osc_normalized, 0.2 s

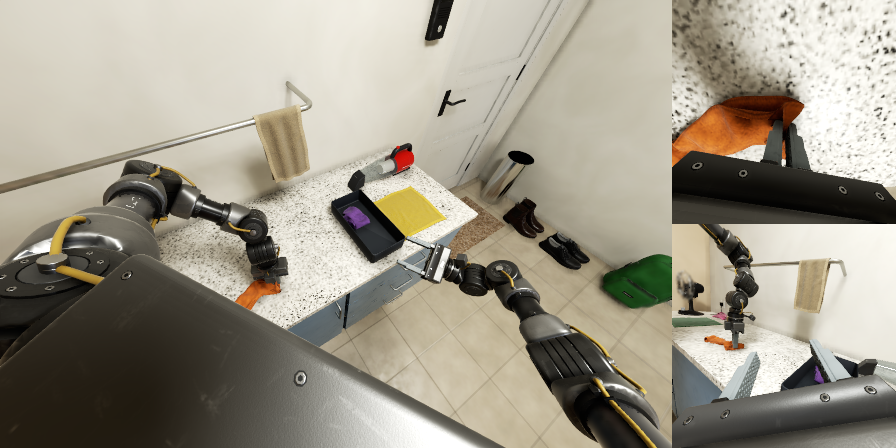R 540 -11 439, 0 100 9, 93 -3 38, 70. L 332 369 279, -1 1 -100, 57 -82 -1, 6. Base. Head 25 52. Camera 120 31 1040, 56 26 -79, 42 -91 0

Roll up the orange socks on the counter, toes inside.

[0.000, 0.000, 0.000, 0.000, 0.000, 0.000, -0.26, -0.008, 0.010, 0.051, -0.101, -0.068, 0.028, 0.92, 0.000, 0.000, 0.000, 0.000, 0.000]
